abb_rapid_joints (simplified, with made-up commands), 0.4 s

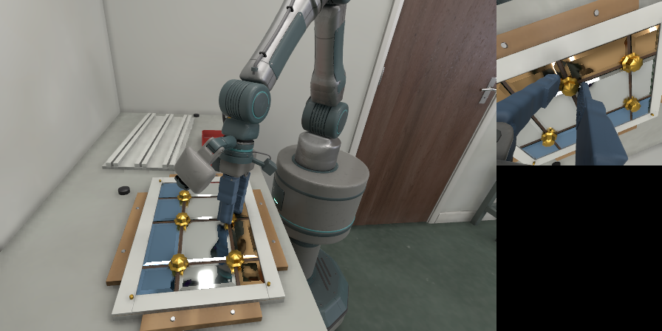R joints -44 20 116 4 33 75, 393 367 35, 12 16 -98, 55 81 20, 33. Torso joints 44. Base. Camera 440 808 405, -17 -86 -48, -99 15 8
MoveAbsJ [-44.3,19.7,115.8,3.8,33.0,75.4], v10, fine, tool0;
g_MoveTo 33.3;
Set_torso [44.2];
Set_base [0.0,0.0,0.0];

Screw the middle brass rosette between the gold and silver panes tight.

MoveAbsJ [-41.3,21.8,112.4,15.7,41.6,13.0], v150, fine, tool0;
Set_base [0.2,0.0,0.0];
